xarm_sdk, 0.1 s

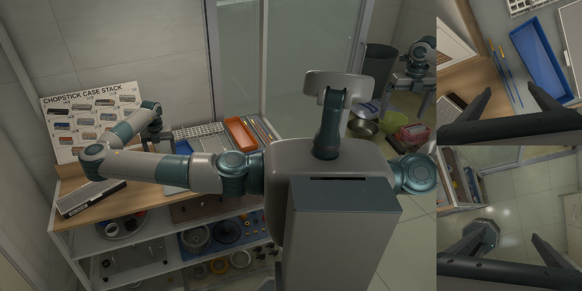R 469 -377 278, 0 0 -100, 0 -100 0, 128. L 450 587 74, 0 0 -100, 15 -99 0, 103. Base. Camera -570 186 951, 78 11 -61, 8 -99 -7
right.set_servo_cartesian([469.1, -377.4, 278.1, 180.0, 0.1, 0.0])
right.set_gripper_position(850)
left.set_servo_cartesian([450.4, 587.1, 74.0, -179.8, 0.0, 8.4])
left.set_gripper_position(683)
base.move(0.0, 0.0, 0.0)

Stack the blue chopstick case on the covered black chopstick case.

right.set_servo_cartesian([468.9, -377.4, 278.1, 180.0, 0.1, 0.0])
left.set_servo_cartesian([486.8, 516.4, 71.7, -179.7, -0.2, 23.6])
base.move(-0.1, 0.0, 0.0)
